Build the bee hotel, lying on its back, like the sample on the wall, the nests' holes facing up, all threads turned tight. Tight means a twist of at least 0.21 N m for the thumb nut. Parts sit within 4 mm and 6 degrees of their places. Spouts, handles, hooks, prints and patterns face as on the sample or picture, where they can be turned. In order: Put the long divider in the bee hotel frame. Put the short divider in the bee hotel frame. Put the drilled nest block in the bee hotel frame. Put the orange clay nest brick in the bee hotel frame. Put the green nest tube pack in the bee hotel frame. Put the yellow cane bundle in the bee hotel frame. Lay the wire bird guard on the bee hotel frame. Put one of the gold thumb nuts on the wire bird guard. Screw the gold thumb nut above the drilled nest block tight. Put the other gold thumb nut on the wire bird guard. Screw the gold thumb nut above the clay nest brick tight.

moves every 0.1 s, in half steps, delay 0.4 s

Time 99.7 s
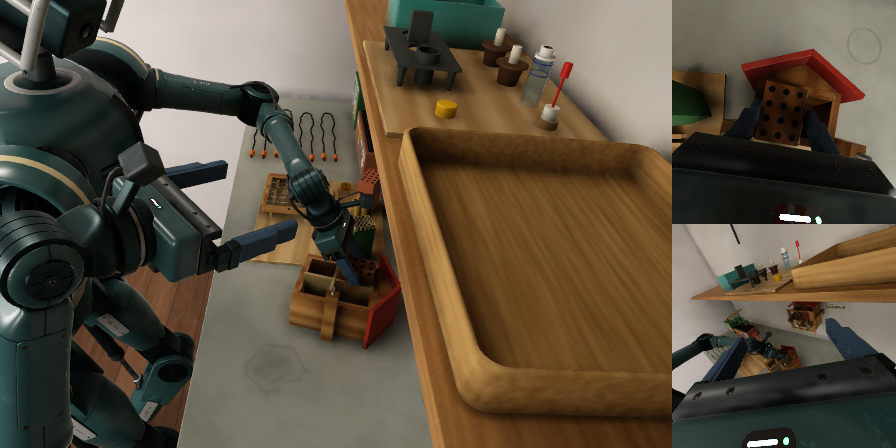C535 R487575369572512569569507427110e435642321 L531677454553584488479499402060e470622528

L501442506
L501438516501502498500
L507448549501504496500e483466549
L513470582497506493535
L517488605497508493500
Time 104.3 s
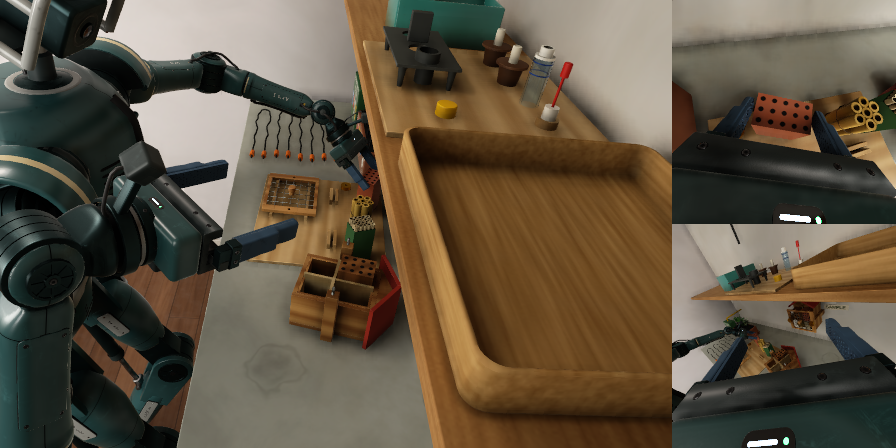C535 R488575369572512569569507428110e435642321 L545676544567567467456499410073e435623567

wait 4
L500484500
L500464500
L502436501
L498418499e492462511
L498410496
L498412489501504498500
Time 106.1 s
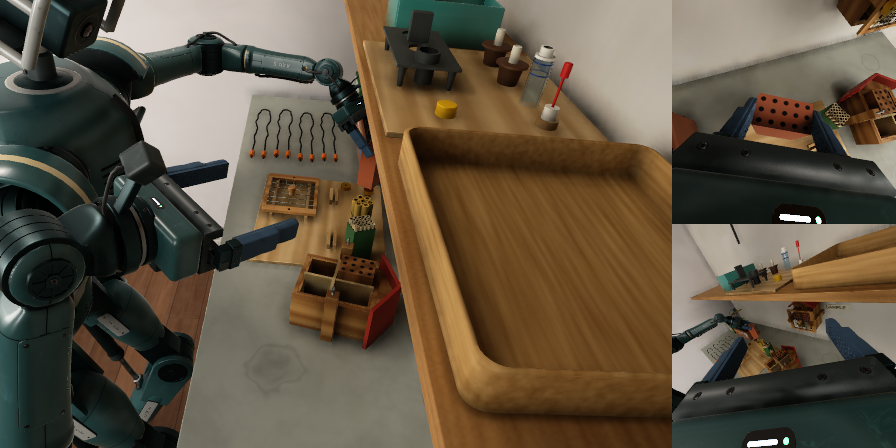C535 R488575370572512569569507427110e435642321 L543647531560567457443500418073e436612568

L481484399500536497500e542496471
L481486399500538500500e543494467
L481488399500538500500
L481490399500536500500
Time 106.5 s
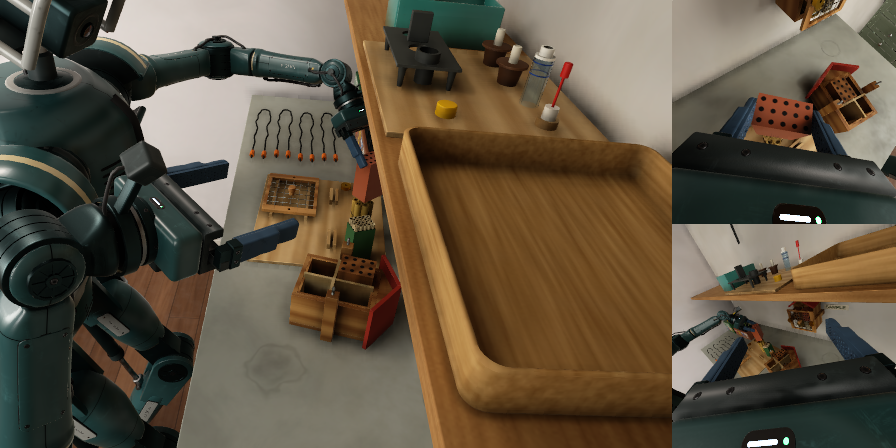C535 R488575370572512569569507427110e435642321 L539643506545567441421500439073e445613562

L482492400498536499500
L482494400498536499500
L480498400500536500500
L481500401500536500500
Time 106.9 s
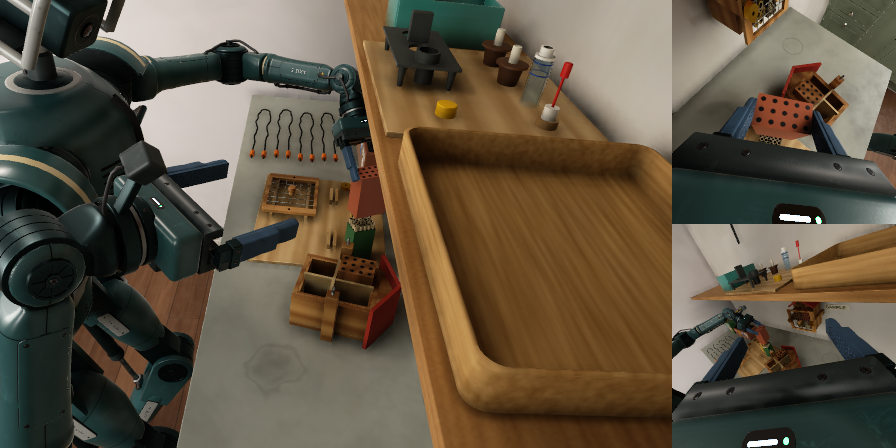C535 R488575370572512569569507427110e435642321 L535641486529567432408500461073e452612557

L481500401500536500500
L480504403498536499500
L482514414500532497500
L485528431500526500500
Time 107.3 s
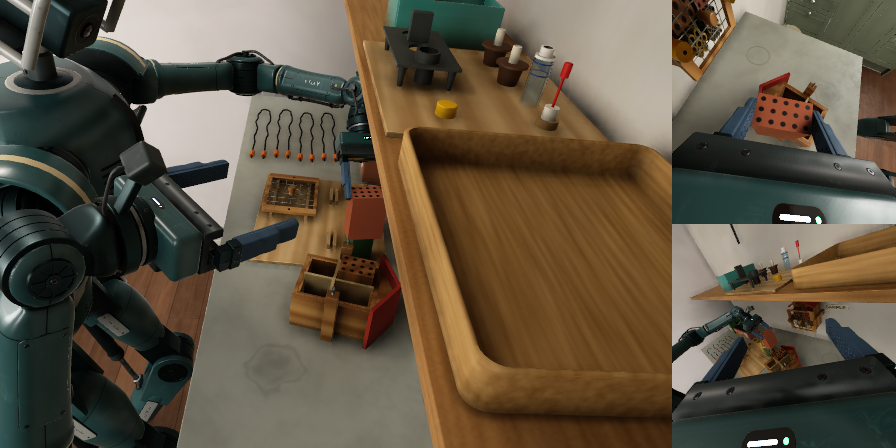C535 R488575370572512569569507427110e435642321 L531640462507567426400500490073e465613541

L493538458500516500500
L495540482500508500500
L500532497
L499522502
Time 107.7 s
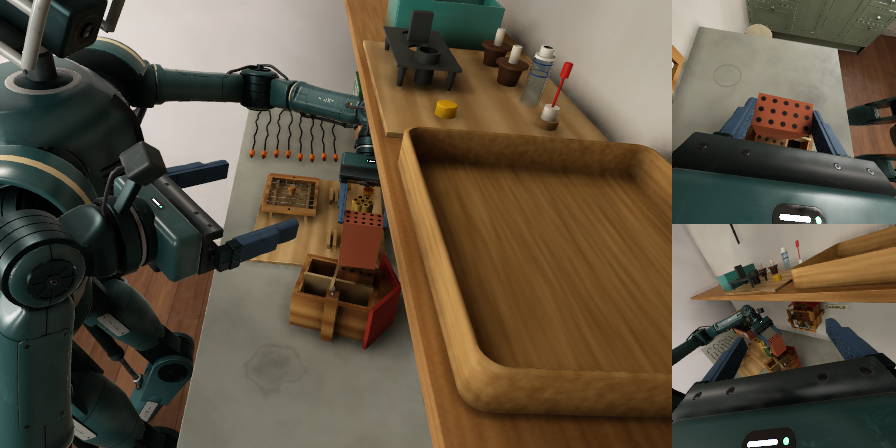C535 R488575369572512569568507427110e435642321 L527643443489567427401501515073e473615525

L499514502
L499508502
hold
hold
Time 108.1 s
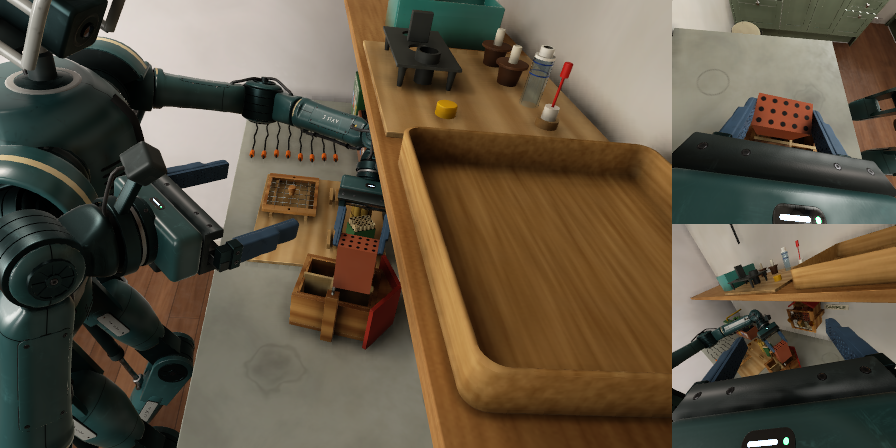C535 R488575370572512569569507427110e435642321 L526650439485567427402500521073e473618522

hold
hold
hold
L502498501
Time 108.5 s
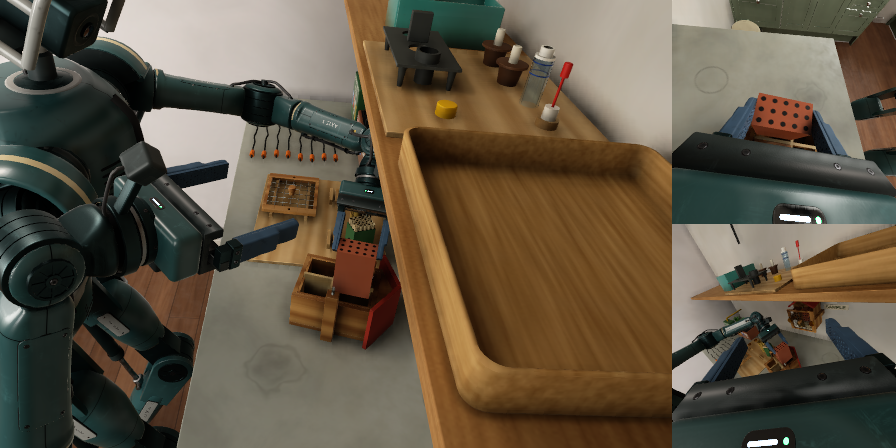C535 R488575369572512569569507428110e435642321 L526652439485567427402500521073e473619522

L502502501499502502500
L502506501
L500508500
L499508502
L498508503
L498508503
L498508503
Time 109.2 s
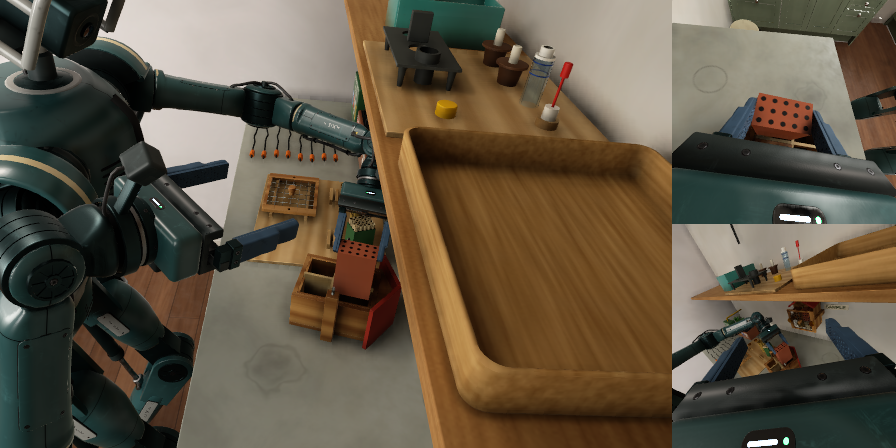C535 R488575369572512569569507428110e435642321 L527654439484567427402500522073e473620521

L499508502
L499506502
L500504500
hold
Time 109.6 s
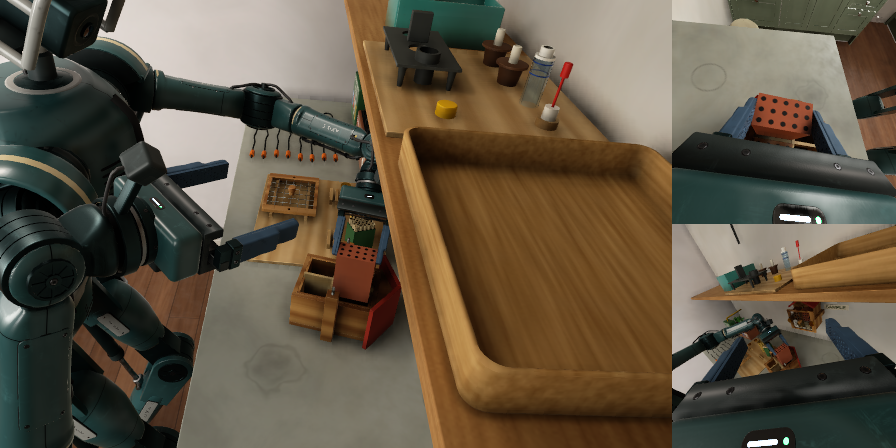C535 R488575369572512569569507428110e435642321 L526656439484567427402500522073e473621521

hold
hold
L500508500
L500520500
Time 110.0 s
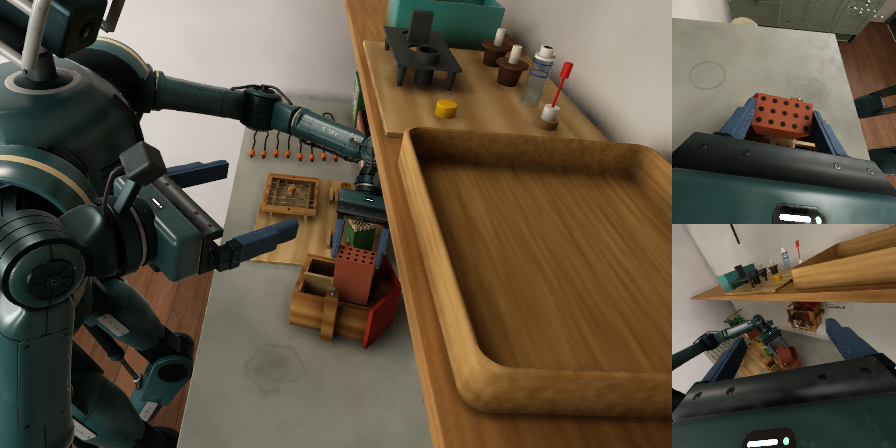C535 R488575369572512569569507428110e435642321 L526658439484567427402500522073e473622521

L500534500
L500538500
L500542500
L500540500
L499538502
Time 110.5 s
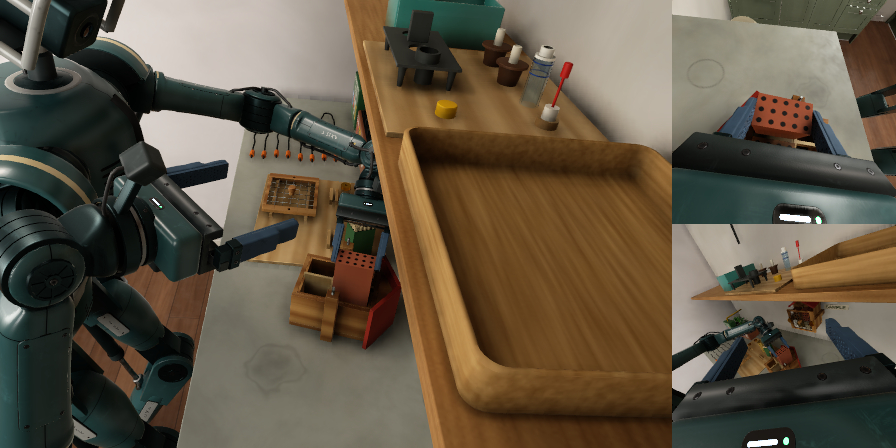C535 R488575369572512569569507428110e435642321 L526662439484567427402500522073e473624521

L500532500
L500526500
L500516500
hold
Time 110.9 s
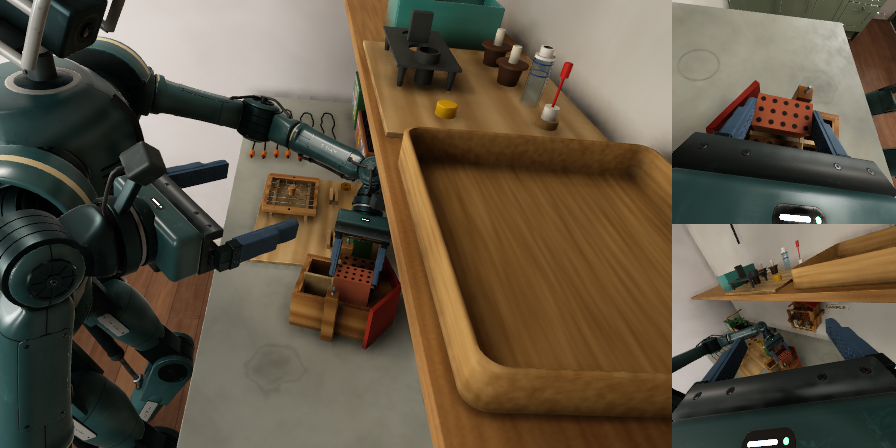C535 R488575369572512569569507427110e435642321 L526671439484567427402500522073e472628519

hold
hold
hold
L500500500500500500510
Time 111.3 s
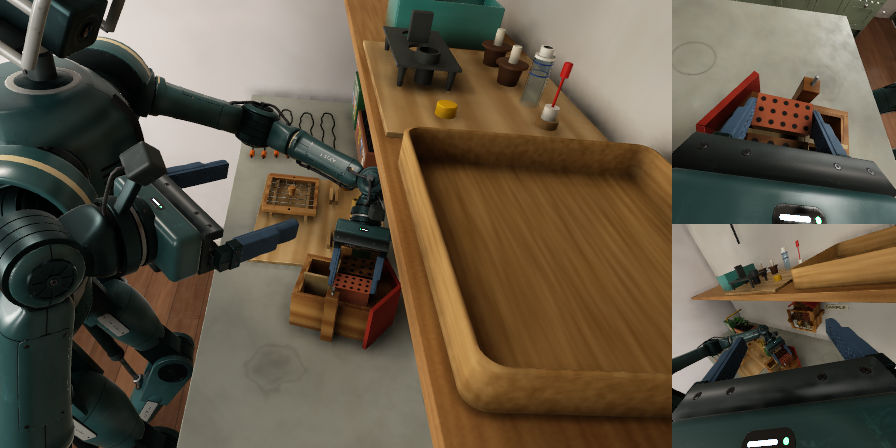C535 R488575369572512569569507427110e435642321 L526675439484567427402500522073e472630518

L500500500500500500507
hold
hold
hold
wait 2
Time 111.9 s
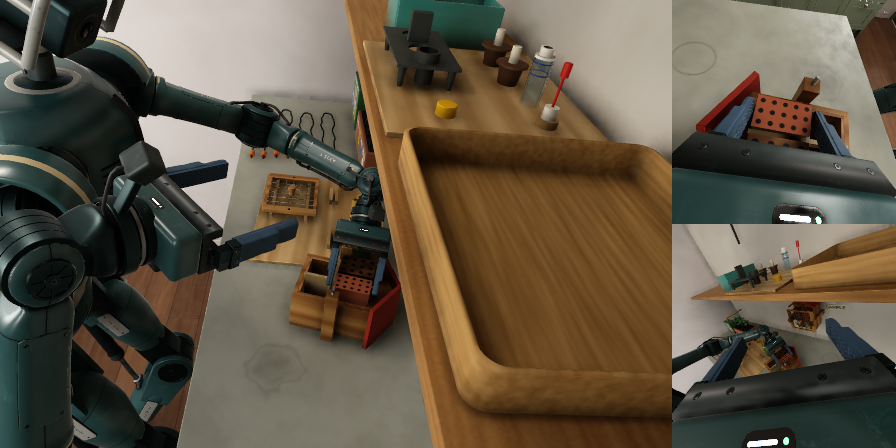C535 R487575369572512569569507428110e435642321 L526675439484567427402500522080e472630518

L500484500
L500466500
L499446502500498500500
L500438503500496500500e501468523
L505448513500484500500e494472540
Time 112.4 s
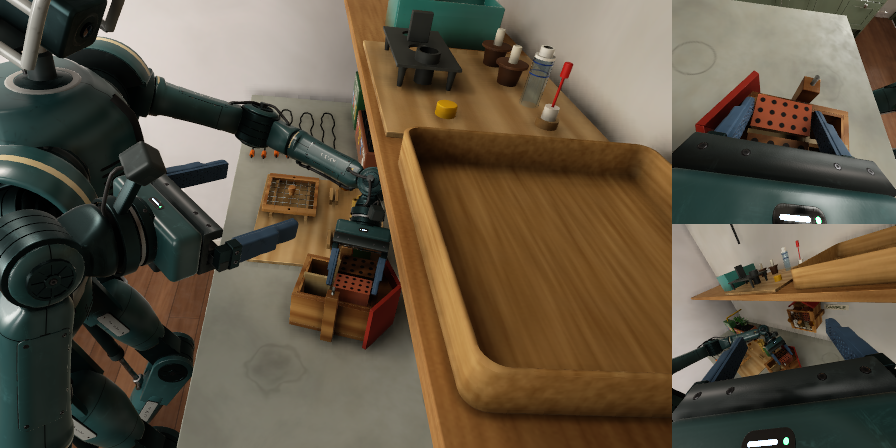C535 R488575369572512569569507428110e435642321 L526674439484567427402500522080e472630518

L510468521501472498500e488480552
L509488529503466500500
L509496529500464500485
L509500529500464500500
